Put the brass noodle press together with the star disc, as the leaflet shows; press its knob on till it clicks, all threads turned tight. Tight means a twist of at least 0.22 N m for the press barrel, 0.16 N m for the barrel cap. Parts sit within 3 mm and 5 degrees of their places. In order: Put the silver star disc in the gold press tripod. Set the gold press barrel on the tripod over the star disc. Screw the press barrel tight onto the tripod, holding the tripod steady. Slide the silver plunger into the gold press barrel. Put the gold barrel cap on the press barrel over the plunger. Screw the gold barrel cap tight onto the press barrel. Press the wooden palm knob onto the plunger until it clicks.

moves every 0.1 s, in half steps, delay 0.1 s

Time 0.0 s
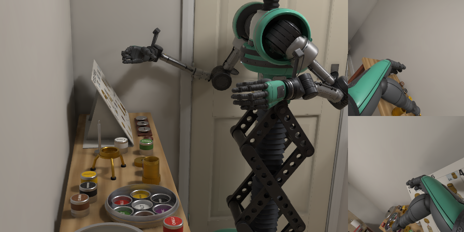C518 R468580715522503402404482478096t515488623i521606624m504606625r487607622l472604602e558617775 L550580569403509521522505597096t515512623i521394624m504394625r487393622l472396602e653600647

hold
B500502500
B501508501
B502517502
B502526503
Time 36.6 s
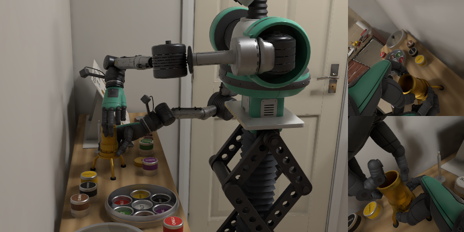C518 R452641602456557431417504556059t516510624i525581625m506586625r490543556l478541551e552625683 L452623599500600501493499600044t515483624i524423625m506425625r490459565l478461559e500559560

L498498500500584500500m500510497r500500497l501499497
L500498498500608500500t502477495i499514498m500512497r500500497l501499497
L500500498500612500500e515460415
L500500498500612500500i498513498r500500497l500500498
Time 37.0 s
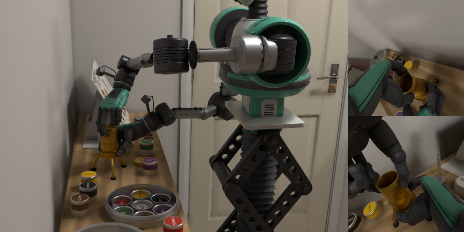C518 R452641602456557431417504556059t516510624i525581625m506586625r490543556l478541551e552625683 L451623599500600501550499587042t514482624i524424625m506425625r490459561l479460555e501554550

L500500500500612500500e529468410
L500500500500612500500r500499497l500500498
L502500500502612500500e541478414
L502502500502612498500
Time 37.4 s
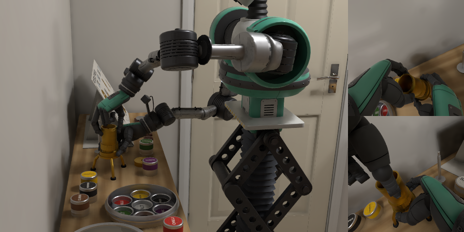C518 R452641602456557431417504556059t516510624i525581625m506586625r490543556l478541551e552625683 L451623599500600500597500525042t515482624i524424625m506426625r490459558l479460553e506547533

L504502500500610498500r500499498l500499499
L504502500500596498500e528486458
Re500500500 L504502500502582498500e517474481
L502504500502574498500
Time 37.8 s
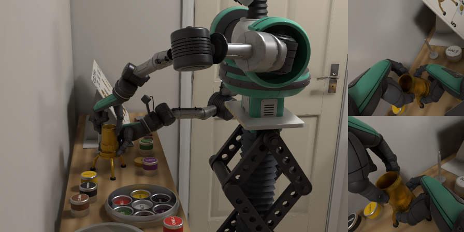C518 R452641602456557431417504556059t515510624i525581625m506586625r490543556l478541551e552625683 L451623598500600499589500455042t515482624i524424626m506425625r490458556l478459551e514544520

L502504500502568498500r499499500l500499499
L502502500500564498500
L502502502500564498500e500560492
L500502502500570498500e496594498
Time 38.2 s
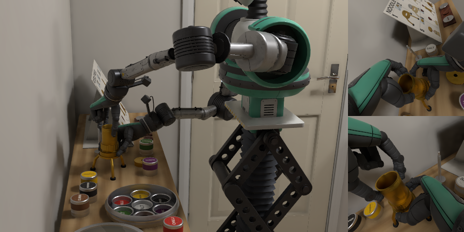C518 R452641602456557431417504556059t516509624i525581625m506586625r490543556l478541551e552625683 L451623598499600500558500419042t515482624i524424626m506425625r490457556l478458551e515544519

L502502502500582498500e491608515
L502502500500594498500
L502502500500604498500
L502502500500602498500t501484497i499509499m500508498
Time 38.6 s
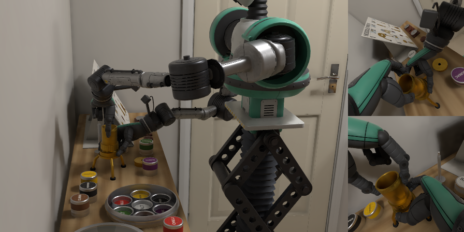C518 R452641602456557431417504556059t516509624i525581625m506586625r490543556l478541551e552625683 L451623598499600500503500400042t515482624i524424626m506425625r490457556l478458551e513562521

L502500498500566498500t500496500i500503500m500503500
Lt500501500i500499500m501500500
L504498496498504498500t501502500m500499500
L504498496498490498500t501502500i500499500m500499500
